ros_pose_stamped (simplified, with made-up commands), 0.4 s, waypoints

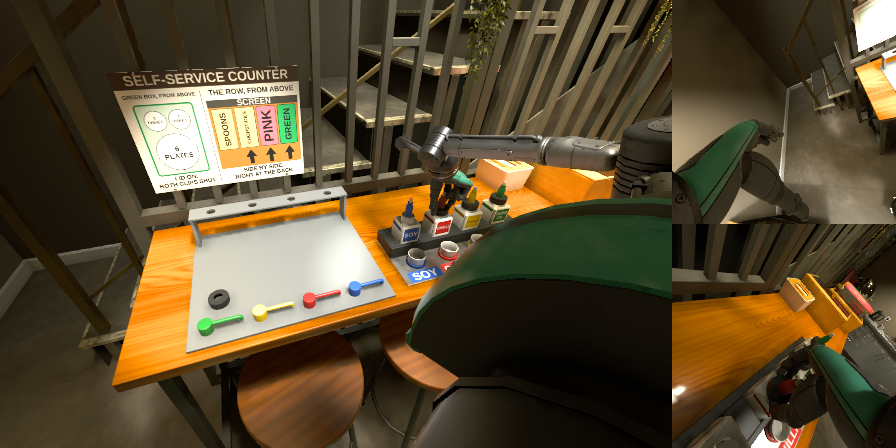R 323 -707 113, -1 -1 -100, -9 -100 1, 38, tips 14 19 125, 24 71 126, 6 73 126, -10 40 60, -21 40 54. L 327 375 537, 0 0 -100, -100 0 0, 96, tips 15 12 123, 21 -106 124, 4 -106 125, -13 -107 122, -28 -104 102. Base. Head -45 36. Camera 69 -62 523, 57 -57 -59, -71 -71 1
right_pose: {position: {x: 0.3231, y: -0.7070, z: 0.1134}, orientation: {x: 0.999, y: -0.044, z: -0.004, w: 0.007}}
right_gripper: {position: 0.0382}
right_thumb: {thumb_x: 0.0141, thumb_y: 0.0186, thumb_z: 0.1246}
right_index: {index_x: 0.0238, index_y: 0.0710, index_z: 0.1256}
right_middle: {middle_x: 0.0063, middle_y: 0.0726, middle_z: 0.1258}
right_ring: {ring_x: -0.0095, ring_y: 0.0402, ring_z: 0.0595}
right_little: {little_x: -0.0213, little_y: 0.0396, little_z: 0.0537}
left_pose: {position: {x: 0.3272, y: 0.3749, z: 0.5368}, orientation: {x: 0.707, y: -0.708, z: -0.001, w: 0.001}}
left_gripper: {position: 0.0960}
left_thumb: {thumb_x: 0.0150, thumb_y: 0.0120, thumb_z: 0.1231}
left_index: {index_x: 0.0211, index_y: -0.1057, index_z: 0.1242}
left_middle: {middle_x: 0.0040, middle_y: -0.1062, middle_z: 0.1253}
left_ring: {ring_x: -0.0126, ring_y: -0.1069, ring_z: 0.1215}
left_little: {little_x: -0.0282, little_y: -0.1044, little_z: 0.1022}
base: {forward: 0.0000, left: 0.0000, turn_left: 0.000}
head: {pan: -0.785, tilt: 0.627}

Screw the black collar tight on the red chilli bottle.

right_pose: {position: {x: 0.3214, y: -0.7055, z: 0.1133}, orientation: {x: 0.952, y: 0.307, z: -0.006, w: 0.001}}
right_gripper: {position: 0.0491}
right_thumb: {thumb_x: 0.0148, thumb_y: 0.0134, thumb_z: 0.1246}
right_index: {index_x: 0.0237, index_y: 0.0773, index_z: 0.1255}
right_middle: {middle_x: 0.0063, middle_y: 0.0780, middle_z: 0.1258}
right_ring: {ring_x: -0.0095, ring_y: 0.0401, ring_z: 0.0617}
right_little: {little_x: -0.0203, little_y: 0.0386, little_z: 0.0558}
left_pose: {position: {x: 0.3255, y: 0.3752, z: 0.5371}, orientation: {x: 0.707, y: -0.708, z: -0.001, w: 0.001}}
base: {forward: -0.0001, left: 0.0001, turn_left: 0.000}
